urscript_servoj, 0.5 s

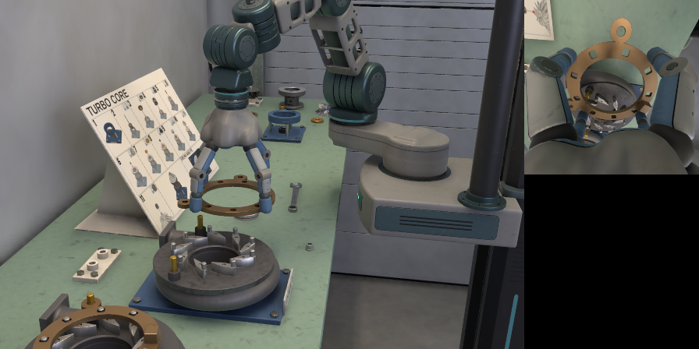R joints 29 -92 28 84 0 67 -83, 401 306 139, 0 0 -100, -83 56 0, 150, tips 0 -83 157, 84 0 158, 0 85 158, -85 0 158. Torso joints 573. Base. Camera 160 1299 555, 17 -92 -35, -98 -19 1
servoj([0.5037, -1.6070, 0.4942, 1.4743, 0.0016, 1.1766, -1.4414])
rq_move(17)
set_thumb([0.000, -0.083, 0.157])
set_index([0.084, 0.000, 0.158])
set_middle([0.000, 0.085, 0.158])
set_ring([-0.085, 0.000, 0.158])
set_torso([0.573])
set_base([0.000, 0.000, 0.0000])

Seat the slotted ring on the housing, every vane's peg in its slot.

servoj([0.2639, -1.4355, 0.6266, 1.2578, 0.0003, 1.2574, -1.7219])
rq_move(40)
set_thumb([0.000, -0.070, 0.160])
set_index([0.066, 0.001, 0.161])
set_middle([0.000, 0.066, 0.161])
set_ring([-0.068, 0.001, 0.161])
set_base([0.000, 0.000, -0.0001])
